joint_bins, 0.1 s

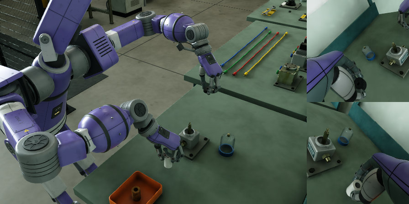R joints 122 27 -95 108 -123 68 -114, 531 26 67, 0 0 -100, 92 39 0, 20, tips 14 28 125, 24 62 126, 7 63 125, -10 40 59. L joints -29 102 68 100 101 -60 -5, 524 355 153, 0 0 -100, -90 44 1, 24, tips 15 -26 124, 24 -65 126, 6 -65 125, -10 -43 55. Torso joints 373. Base. Camera 865 -574 780, -44 69 -58, 85 53 -3

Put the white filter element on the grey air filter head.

128 128 128 128 128 128 128 12 128 129 128 128 128 128 128 128 128 128 128 127 128 128 128 128 128 128 128 23 128 128 128 128 128 128 128 128 128 128 128 128 128 128 128 128
